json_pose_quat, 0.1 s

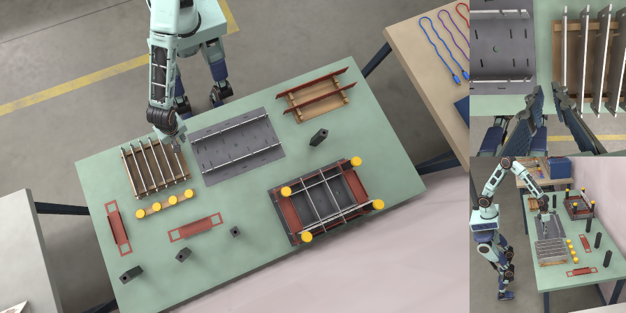R 464 -191 952, 1 1 -100, 23 -97 -1, 18. Base. Camera 824 -124 2031, -20 10 -98, 38 92 2
{"arm": {"position": [0.464, -0.191, 0.952], "rotation": [0.004, -0.993, -0.116, -0.005], "gripper": 0.018}, "base": [0.000, 0.000, 0.000]}

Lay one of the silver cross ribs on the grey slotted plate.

{"arm": {"position": [0.445, -0.220, 0.948], "rotation": [0.001, -1.000, -0.028, -0.001]}}
